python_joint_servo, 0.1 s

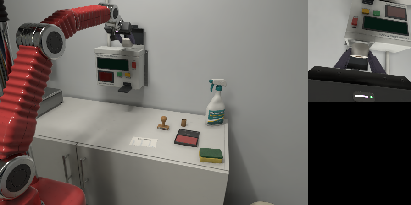R joints -85 27 58 6 40 -7, 74 833 432, 0 82 -57, -100 1 0, 59. Camera 567 -402 615, -24 89 -38, 96 27 2
arm.servo_j([-1.483, 0.464, 1.008, 0.108, 0.704, -0.126])
arm.gripper.move(0.059)

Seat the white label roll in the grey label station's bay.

arm.servo_j([-1.486, 0.528, 0.908, 0.100, 0.739, -0.117])
arm.gripper.move(0.046)
